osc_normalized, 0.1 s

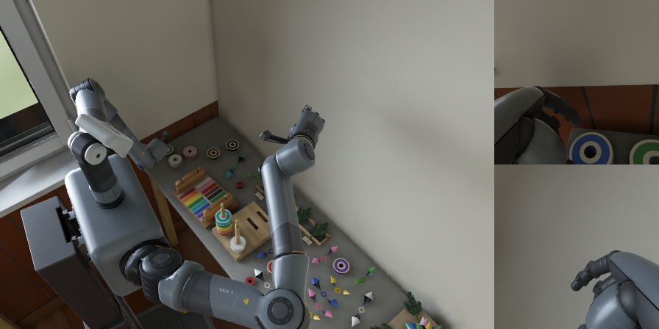R 589 -7 614, 21 57 -79, 84 31 45, 48, tips 17 2 124, 27 90 125, 6 44 75, -13 41 66. L 258 585 52, 26 24 -94, 68 -74 0, 48, tips 17 -2 124, 28 -90 125, 6 -44 75, -13 -40 67. Camera 68 -662 1479, 30 55 -78, 88 -48 -1

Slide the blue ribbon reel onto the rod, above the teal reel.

[0.000, 0.000, 0.000, 0.000, 0.000, 0.000, 0.00, 0.000, 0.000, 0.000, 0.000, 0.000, 0.000, 0.000, 0.000, 0.000, 0.000, 0.000, 0.000, 0.000, 0.008, -0.003, -0.002, -0.004, -0.010, -0.02, 0.000, 0.000, 0.000, 0.000, 0.000, 0.000, 0.000, 0.000, 0.000, 0.000, 0.000, 0.000]
